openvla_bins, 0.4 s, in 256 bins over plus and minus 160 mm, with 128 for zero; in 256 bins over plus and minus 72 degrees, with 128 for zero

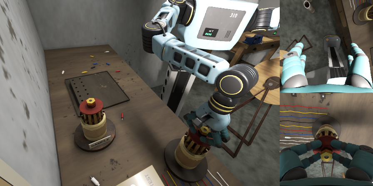R 198 140 453, -11 77 63, -56 -58 60, 18, tips 19 -17 109, 19 17 109, -19 20 111, -19 -19 111. L 570 -131 466, -11 77 63, -99 -4 -13, 112, tips 19 66 131, 19 -66 131, -19 -66 131, -19 66 131. Base. Camera 1390, 11 -77 -63

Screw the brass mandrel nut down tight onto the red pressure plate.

128 121 138 119 192 180 41 128 128 128 128 128 128 128 126 126 128 130 127 128 128 128 128 128 128 255 128 128 128 128 128 128 128 128 128 128 128 128 128 128 128
